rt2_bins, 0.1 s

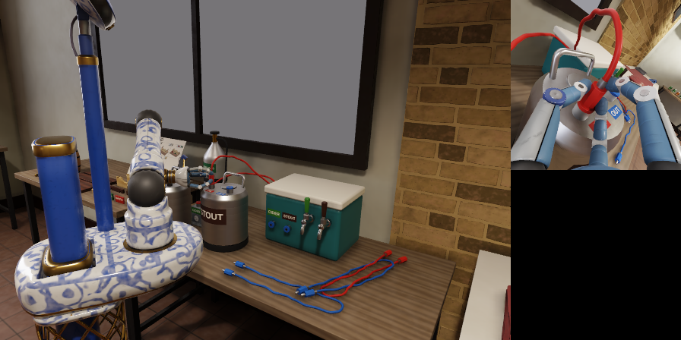R 383 400 306, 94 -35 -2, -35 -94 4, 22, tips 0 -15 150, 18 12 148, -12 17 146. Base. Camera -77 -1045 752, 41 87 -26, 91 -42 1

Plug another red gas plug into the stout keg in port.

0 128 128 128 128 128 128 234 128 111 137 129 135 130 126 135 131 128 128 128
